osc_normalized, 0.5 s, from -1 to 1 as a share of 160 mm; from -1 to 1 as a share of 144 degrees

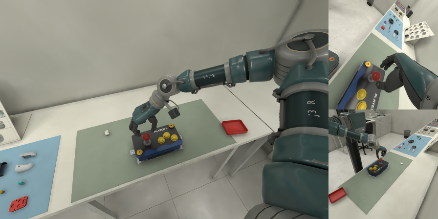R 471 -75 135, 0 0 -100, 7 100 0, 42, tips 15 18 125, 24 75 125, 6 75 125, -10 40 66, -21 39 60. Base. Head -20 46. Camera 129 -31 607, 65 -24 -72, -34 -94 0

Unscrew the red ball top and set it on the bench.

[0.004, 0.002, -0.187, 0.000, 0.000, 0.000, 0.12, 0.000, 0.000, 0.000, 0.000, 0.000, 0.000, 0.000, 0.000, 0.000, 0.000, 0.000, 0.000, 0.000, 0.000, 0.000, 0.000, 0.000, 0.000, 0.000, 0.000]
